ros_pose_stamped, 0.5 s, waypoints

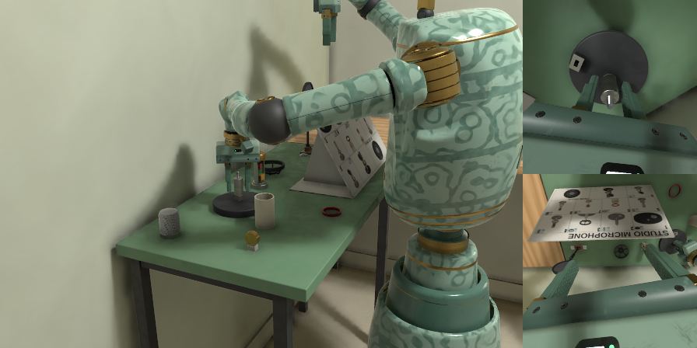R 334 -240 410, 0 0 -100, 0 100 0, 110. L 527 78 60, 3 0 -100, 93 36 3, 37. Base. Camera 124 1265 528, 26 -91 -33, -96 -26 -3
right_pose: {position: {x: 0.3341, y: -0.2401, z: 0.4097}, orientation: {x: 0.000, y: -1.000, z: 0.000, w: 0.001}}
right_gripper: {position: 0.1100}
left_pose: {position: {x: 0.5267, y: 0.0777, z: 0.0601}, orientation: {x: 0.565, y: 0.825, z: 0.007, w: 0.013}}
left_gripper: {position: 0.0372}
base: {forward: 0.0000, left: 0.0000, turn_left: 0.000}

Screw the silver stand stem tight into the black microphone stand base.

right_pose: {position: {x: 0.3340, y: -0.2405, z: 0.4098}, orientation: {x: 0.000, y: -1.000, z: 0.000, w: 0.000}}
left_pose: {position: {x: 0.5268, y: 0.0778, z: 0.0604}, orientation: {x: 0.083, y: 0.996, z: 0.002, w: 0.014}}
left_gripper: {position: 0.0362}
base: {forward: 0.0002, left: -0.0002, turn_left: 0.000}
